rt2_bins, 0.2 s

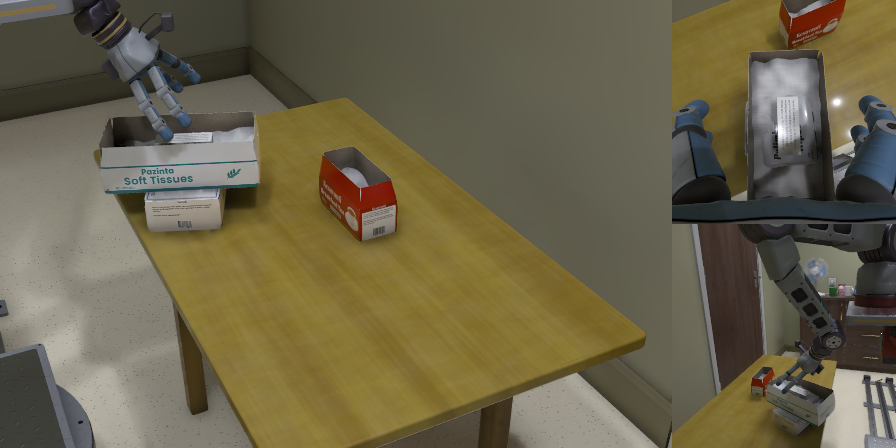R 492 103 728, 54 -22 -81, -39 -92 0, 126, tips 18 -88 138, 18 87 138, -18 88 138, -18 -94 134. Camera 153 -1203 1307, 36 77 -52, 90 -43 -2

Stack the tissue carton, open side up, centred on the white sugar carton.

0 135 131 146 128 128 128 0 128 128 128 128 128 128 128 128 128 128 130 129
